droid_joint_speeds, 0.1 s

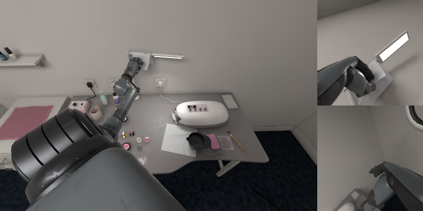R joints 19 26 25 120 56 -83 50, 592 -320 1332, 33 78 -53, 93 -36 5, 96, tips 17 -13 122, 29 106 124, 6 107 125, -18 107 121. L joints 7 25 28 62 -11 26 23, 585 665 1105, 82 40 -40, -42 -6 -91, 9, tips 17 -34 123, 25 -60 124, 6 -60 125, -14 -60 121. Torso joints 851. Camera 107 53 1603, 47 45 -76, 69 -73 0

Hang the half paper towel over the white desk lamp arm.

[0.00, 0.00, 0.00, 0.01, 0.00, 0.00, 0.00, 0.00, 0.000, 0.000, 0.000, 0.000, 0.000, 0.000, 0.000, 0.000, 0.000, 0.000, 0.000, 0.000, -0.31, -0.12, 0.03, 0.52, -0.07, -0.18, 0.12, 0.83, 0.000, -0.027, 0.003, -0.008, 0.023, 0.002, 0.000, 0.021, 0.001, 0.008, 0.017, 0.000, 0.000]
